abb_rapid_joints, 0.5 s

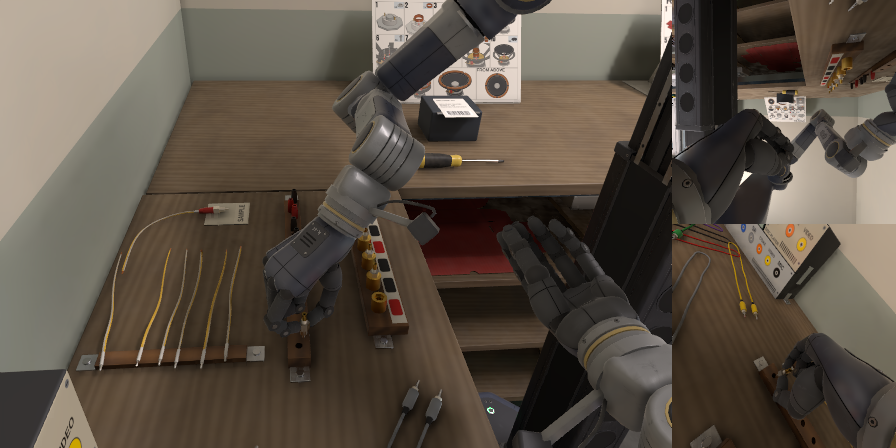R joints 10 43 -84 95 10 -73 55, 429 102 41, 7 4 -100, 89 45 8, 1, tips 18 34 105, 19 57 107, 7 43 70, -10 40 62, -21 39 56. L joints -44 -55 52 113 129 -95 112, 210 149 193, 34 -82 46, 48 57 66, 0, tips 15 -42 124, 22 -51 126, 4 -50 125, -12 -51 122, -27 -53 109. Torso joints 631. Base. Camera 466 542 493, -14 -82 -56, -99 15 3
T_ROB_R: MoveAbsJ [9.7,43.5,-83.8,95.2,10.4,-72.8,55.2], vmax, fine, tool0;
T_ROB_R: g_MoveTo 0.8;
T_ROB_R: Set_thumb [18.1,34.3,105.5];
T_ROB_R: Set_index [18.5,56.9,107.3];
T_ROB_R: Set_middle [6.7,43.3,69.8];
T_ROB_R: Set_ring [-9.8,39.8,61.8];
T_ROB_R: Set_little [-20.6,39.1,55.7];
T_ROB_L: MoveAbsJ [-43.9,-55.1,51.8,113.2,128.6,-94.8,111.8], vmax, fine, tool0;
T_ROB_L: g_MoveTo 0.0;
T_ROB_L: Set_thumb [14.7,-41.6,123.6];
T_ROB_L: Set_index [21.5,-51.1,125.8];
T_ROB_L: Set_middle [4.5,-49.7,124.7];
T_ROB_L: Set_ring [-12.3,-51.1,121.7];
T_ROB_L: Set_little [-27.4,-52.9,109.4];
Set_torso [631.4];
Set_base [0.0,0.0,0.0];

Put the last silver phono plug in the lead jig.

T_ROB_R: MoveAbsJ [21.7,36.8,-96.4,114.1,2.6,-83.6,58.0], vmax, fine, tool0;
T_ROB_R: g_MoveTo 0.0;
T_ROB_R: Set_thumb [18.1,39.1,103.4];
T_ROB_R: Set_index [19.6,50.9,104.3];
T_ROB_R: Set_middle [6.8,43.3,63.9];
T_ROB_R: Set_ring [-9.7,40.7,57.8];
T_ROB_R: Set_little [-21.0,40.2,51.6];
T_ROB_L: MoveAbsJ [-43.9,-55.0,51.8,113.1,128.6,-94.8,111.8], vmax, fine, tool0;
T_ROB_L: Set_thumb [14.7,-43.7,122.6];
T_ROB_L: Set_index [20.7,-47.7,124.7];
T_ROB_L: Set_middle [4.5,-49.2,124.4];
T_ROB_L: Set_ring [-12.3,-51.3,121.7];
T_ROB_L: Set_little [-27.1,-53.0,109.3];
